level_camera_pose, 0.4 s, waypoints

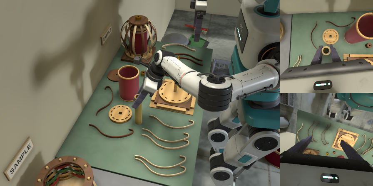R 270 699 1195, 0 100 -1, -13 -1 -99, 128. L -21 832 841, -42 91 6, 13 0 99, 31. Base. Camera 958, 0 68 73, 100 1 0
R567675549500600499487499401128 L495708460458591506513500599031 B500500500

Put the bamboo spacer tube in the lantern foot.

L495698460459591505513500599000
